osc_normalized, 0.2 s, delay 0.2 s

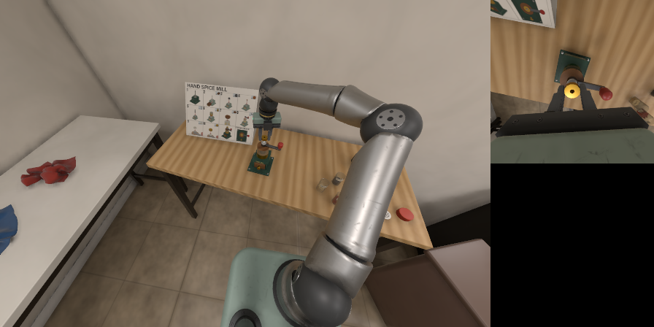R 575 159 187, 0 0 -100, 18 -98 0, 29. Base. Head 9 51. Camera 7 162 696, 62 9 -78, 15 -99 0

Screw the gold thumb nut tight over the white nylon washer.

[-0.001, 0.000, -0.025, 0.000, 0.000, 0.000, 0.98, 0.000, 0.000, 0.000, 0.000, 0.000]
